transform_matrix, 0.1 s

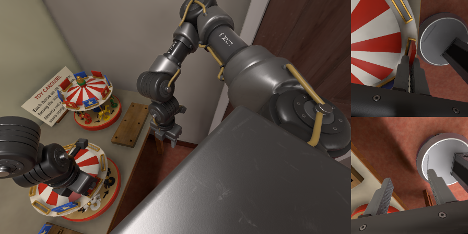R 350 -249 182, 0 0 -100, -98 -21 0, 57. L 390 49 226, 2 -6 -100, -94 -35 0, 5. Base. Camera 103 -53 759, 43 -43 -80, -71 -71 0
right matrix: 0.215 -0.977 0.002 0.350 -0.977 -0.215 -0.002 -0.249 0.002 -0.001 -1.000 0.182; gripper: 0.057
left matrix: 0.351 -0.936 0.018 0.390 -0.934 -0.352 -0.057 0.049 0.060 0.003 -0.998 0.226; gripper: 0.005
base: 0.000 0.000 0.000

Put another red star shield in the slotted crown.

right matrix: 0.215 -0.977 0.002 0.349 -0.977 -0.215 -0.002 -0.249 0.002 -0.002 -1.000 0.182
left matrix: 0.360 -0.933 0.013 0.390 -0.932 -0.360 -0.049 0.052 0.050 0.005 -0.999 0.222; gripper: 0.000
